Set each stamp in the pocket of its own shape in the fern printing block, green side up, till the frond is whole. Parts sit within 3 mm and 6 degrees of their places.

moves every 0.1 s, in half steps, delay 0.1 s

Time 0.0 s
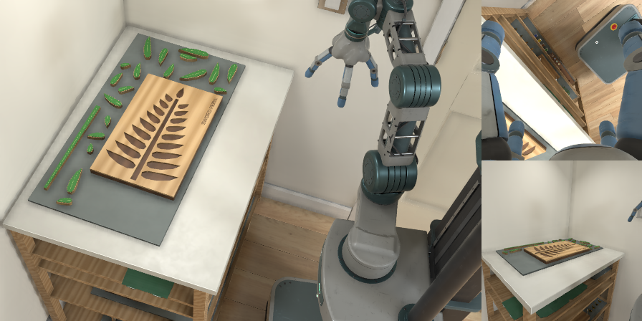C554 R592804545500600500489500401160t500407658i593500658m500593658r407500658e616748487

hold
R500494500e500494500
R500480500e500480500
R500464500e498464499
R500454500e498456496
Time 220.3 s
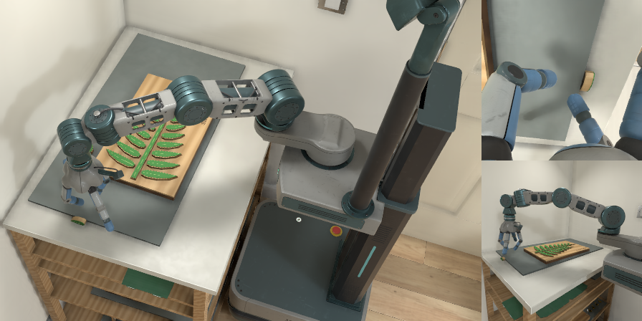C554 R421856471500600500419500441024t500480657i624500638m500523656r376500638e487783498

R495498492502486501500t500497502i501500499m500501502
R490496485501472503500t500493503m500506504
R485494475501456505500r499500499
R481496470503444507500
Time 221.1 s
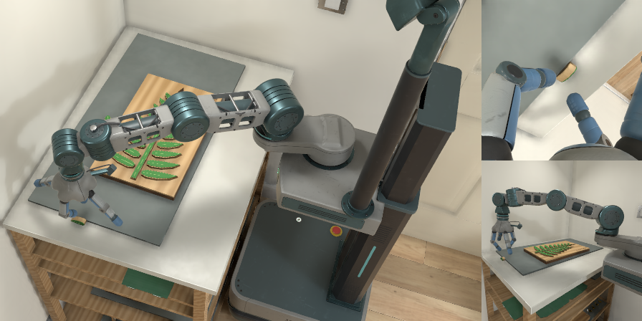C554 R415855462495600501462499407027t500477658i624500638m500523658r376500638e486787488

R495502492502484504500
hold
hold
hold
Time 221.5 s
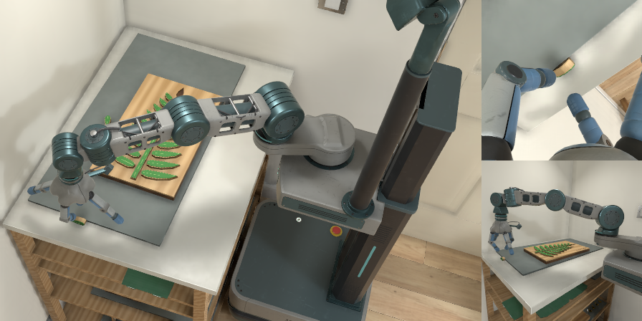C554 R414855461493600502472500404027t500477658i624500638m500523658r376500638e486787485

R500526500
R500552500
R500562500
R499552502
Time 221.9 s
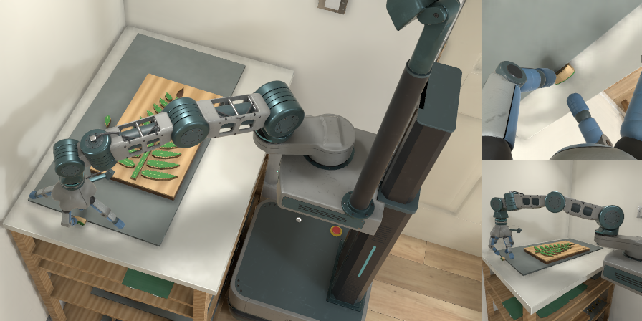C554 R414862460493600502472500404027t500477658i624500638m500523658r376500638e486789485

R500534500e497526505
R500518500e495520501
R498512499t500504500m500494500e499510502
Re497506501
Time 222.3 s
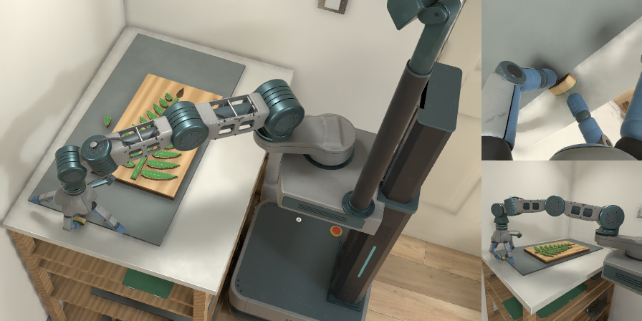C554 R414867461493600502472500404026t500478657i624500638m500523658r376500638e485794486

R499512497498500499500t500504501m500494500
Rt500504500m500494499
Rt500505500m500499499
R497512493t500505500
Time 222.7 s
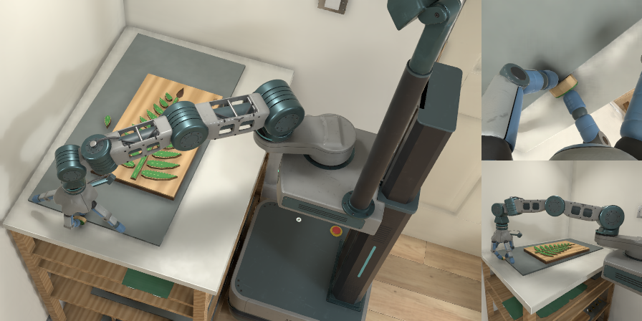C554 R415867461493600503471501404016t500481658i624500638m500516658r376500638e485794486

Rt500506500
Rt500507499
Rt500508499
Rt500508498m500501500
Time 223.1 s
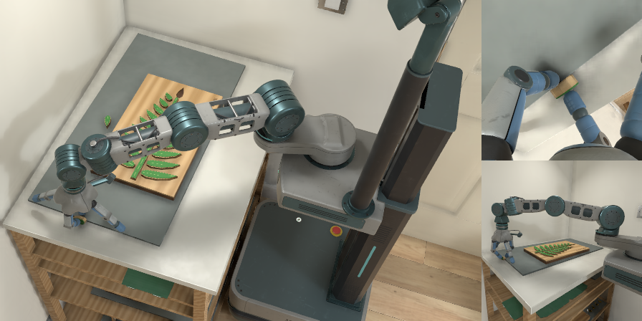C554 R415867462494600503471501404015t500483659i624500638m500517657r376500638e485794486

Rt500509498
Rt500510498
hold
Rt500506497m500499500
